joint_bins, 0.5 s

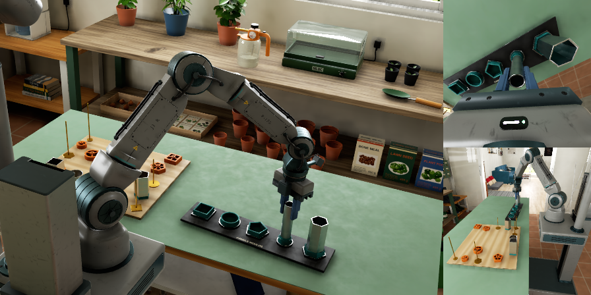R joints 28 36 -27 98 20 51 -38, 416 -389 122, -1 0 -100, -43 -90 0, 29. Torso joints 521. Base. Camera -868 -679 1047, 81 32 -49, 40 -91 6

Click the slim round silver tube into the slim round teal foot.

129 132 130 129 130 123 127 0 128 128 128 128
